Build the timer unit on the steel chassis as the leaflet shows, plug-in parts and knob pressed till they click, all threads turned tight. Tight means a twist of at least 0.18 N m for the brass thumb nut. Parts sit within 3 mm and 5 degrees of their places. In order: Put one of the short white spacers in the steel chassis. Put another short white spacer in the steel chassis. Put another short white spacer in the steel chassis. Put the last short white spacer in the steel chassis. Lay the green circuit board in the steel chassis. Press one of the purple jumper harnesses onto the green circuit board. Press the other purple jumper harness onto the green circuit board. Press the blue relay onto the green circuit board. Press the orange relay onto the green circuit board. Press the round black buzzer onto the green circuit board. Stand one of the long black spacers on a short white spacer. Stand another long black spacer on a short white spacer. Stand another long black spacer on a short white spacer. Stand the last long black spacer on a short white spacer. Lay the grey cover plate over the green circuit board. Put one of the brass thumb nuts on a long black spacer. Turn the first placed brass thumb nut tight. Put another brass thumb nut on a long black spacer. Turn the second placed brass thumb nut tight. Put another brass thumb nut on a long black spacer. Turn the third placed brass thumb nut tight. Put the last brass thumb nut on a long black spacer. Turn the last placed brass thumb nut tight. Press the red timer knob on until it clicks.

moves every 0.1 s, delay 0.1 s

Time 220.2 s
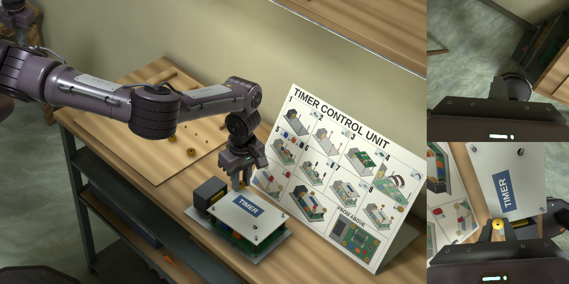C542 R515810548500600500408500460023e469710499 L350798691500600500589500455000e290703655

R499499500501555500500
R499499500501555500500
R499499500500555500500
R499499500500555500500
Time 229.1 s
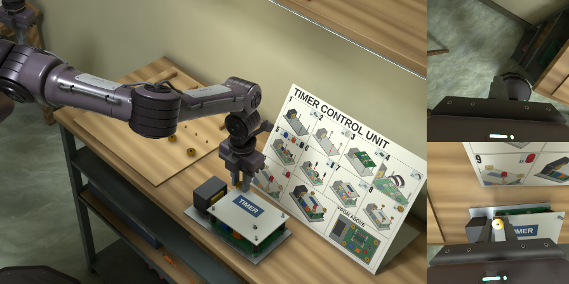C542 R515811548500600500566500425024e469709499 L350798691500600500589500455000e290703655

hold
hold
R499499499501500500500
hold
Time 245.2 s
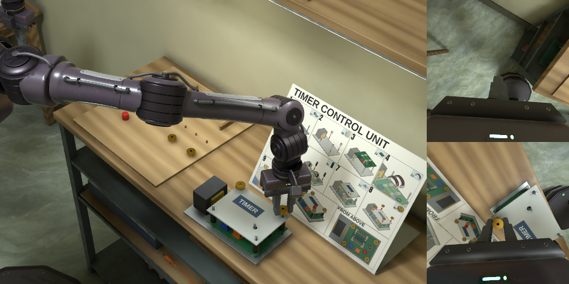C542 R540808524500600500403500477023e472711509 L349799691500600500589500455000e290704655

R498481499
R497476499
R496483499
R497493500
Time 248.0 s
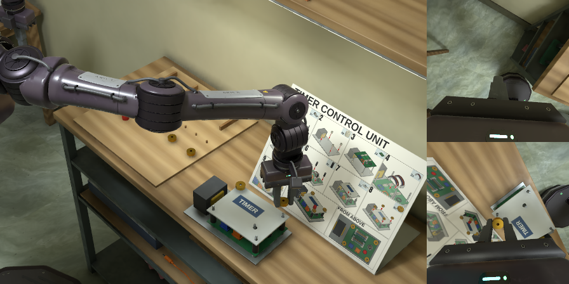C542 R540801524500600500402500478023e471710505 L349798691500600500589500455000e290703655

hold
R498498499
hold
hold
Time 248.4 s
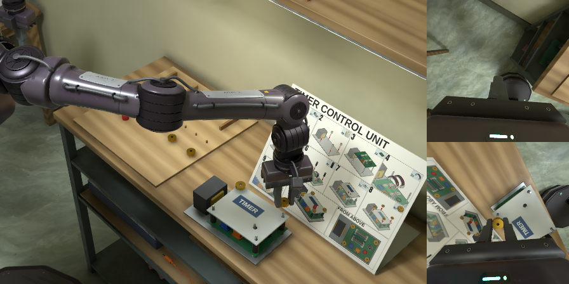C542 R540801524500600500402500478023e471710505 L350798691500600500589500455000e290703655

R498506499
R498514499501500501500
R499515500
R499513500
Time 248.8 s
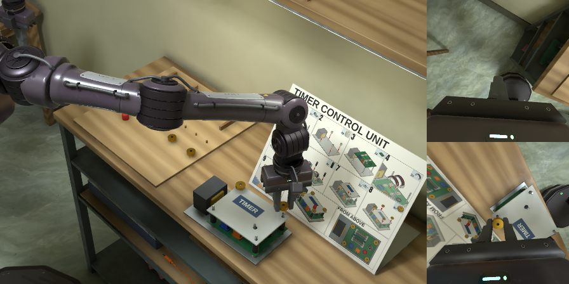C542 R540806524499600501402499478023e472711508 L350798691500600500589500455000e290703655

R498512499
R497509499
R498504500
hold
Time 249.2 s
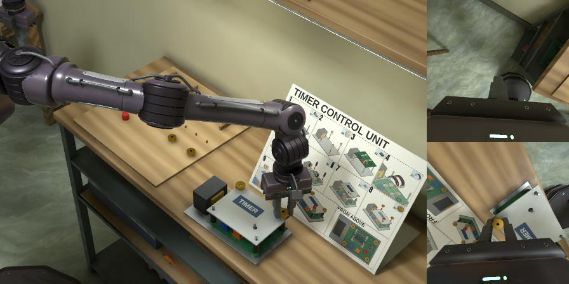C542 R541810523500600501402500478023e472712509 L350798691500600500589500455000e290703655

hold
hold
R498500500500523500500
R498500500500546500500
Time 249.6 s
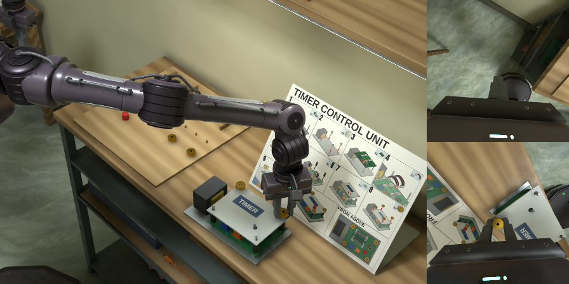C542 R541810523500600501400500492023e472712509 L350798691500600500589500455000e290703655

R498500500500553500500
R498500500500554500500
R498500500500555501500
R498500500500555501500
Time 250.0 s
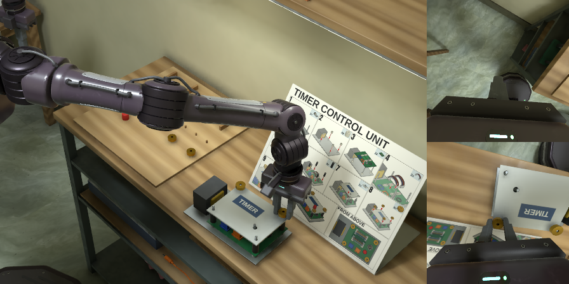C542 R540810523500600501426499568023e472713508 L350798691500600500589500455000e290703655

R498500500500554500500
R498500500500555501500
R498500500500555501500
R498500500500554500500
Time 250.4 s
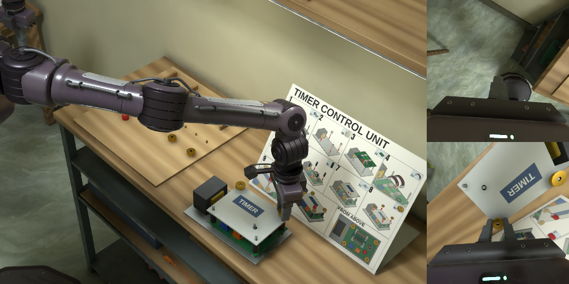C542 R540810524500600501500499600023e472714508 L350798691500600500589500455000e290703655

R498500500500555500500
R498500500500555501500
R498500500500554501500
R498500500500555500500
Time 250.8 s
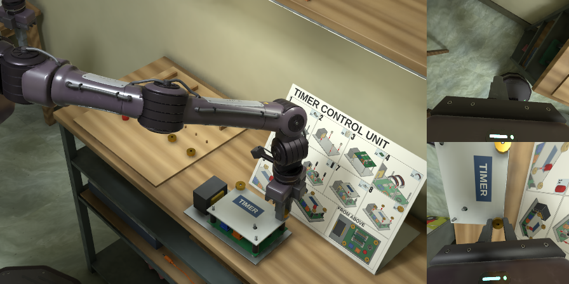C542 R540810524500600500567500575023e472714508 L350798691500600500589500455000e290703655

R498500500500555501500
R498499500500555501500
R498499500500554500500
R498499500500554500500
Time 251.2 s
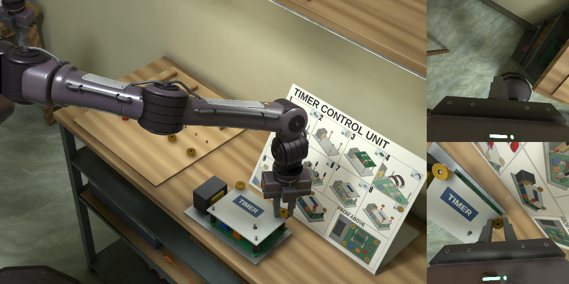C542 R541810524500600500600500500023e472715508 L350798691500600500589500455000e290703655

R498499500500554501500
R498499500500554501500
R498499500500554500500e502499504
R497499500500555500500
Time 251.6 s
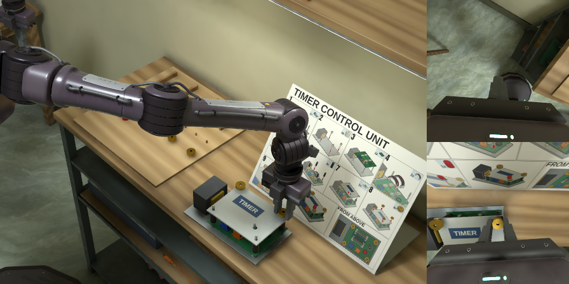C542 R541810524500600500568500427023e472716508 L350798691500600500589500455000e290703655

R497499500501555501500
R497499500501554501500
R497499500500554500500
R497499500500554500500
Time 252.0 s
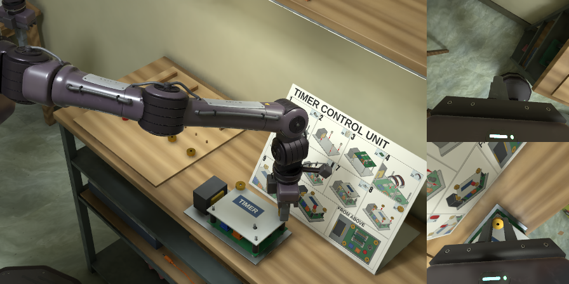C542 R541810523500600500480500402023e472716508 L350798691500600500589500455000e290703655

R497499500501554501500
R497499500501550501510
R497499500500531500509
hold
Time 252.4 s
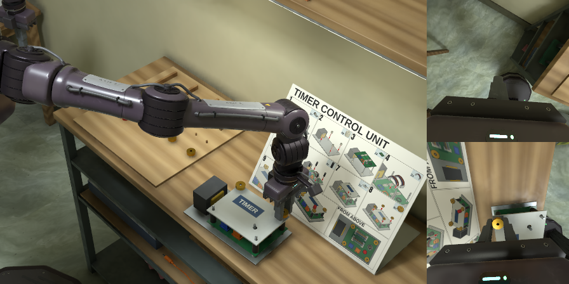C542 R541810523500600500423500436023e472716508 L350798691500600500589500455000e290703655

hold
R498499499501496500500
R499499499500477500500
R499499499500457500500
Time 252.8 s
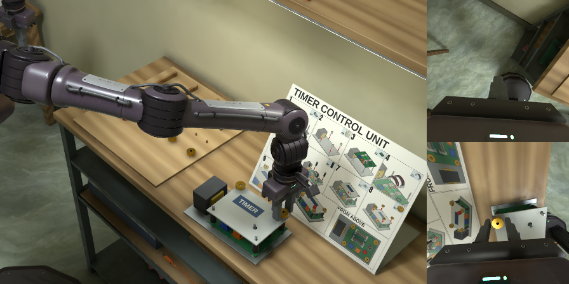C542 R540811523500600500433500426032e472716508 L350798691500600500589500455000e290703655

R498499500500449500500
R498498499500447499500
R498498499500446499500
R498499499500446500500
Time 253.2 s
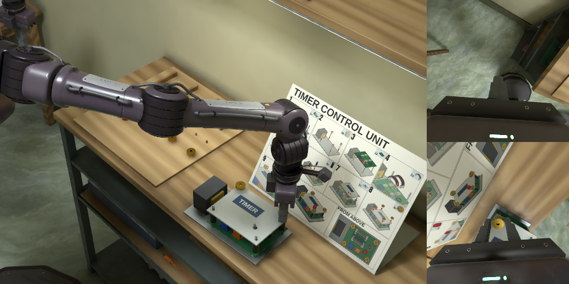C542 R540810524500600500507500400032e472716508 L350798691500600500589500455000e290703655

R498499500500446500500
R498499500500447500500
R498499500500447500500e501497505
R498499500500446499500
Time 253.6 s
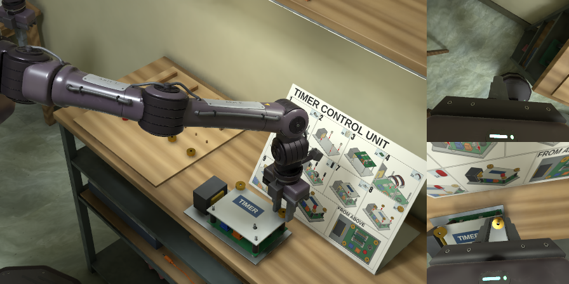C542 R540811523499600500571501430032e472716508 L350798691500600500589500455000e290703655

R499498500501446499500
R498498498500447500500
R499498499500447500500
R499499500500446499500
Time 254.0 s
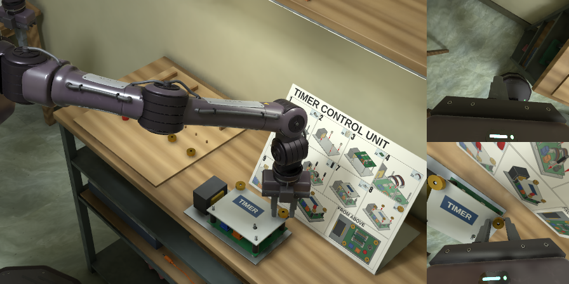C542 R540810523499600501600501505032e472715508 L350798691500600500589500455000e290703655

R498499500500446499500
R498499499500447500500
R498499499500447500500
R498499500500446499500
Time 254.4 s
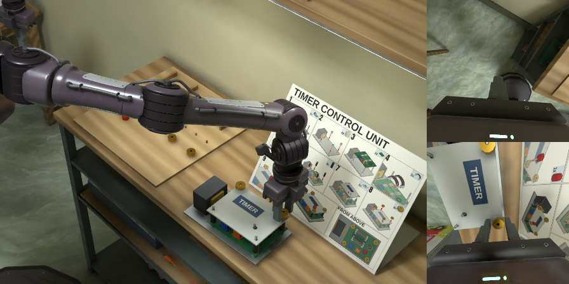C542 R540811523499600500564500577032e472714508 L350798691500600500589500455000e290703655

R498498500500446499500
R499498499500447500500
R499499499501447500500
R499499500501446500500
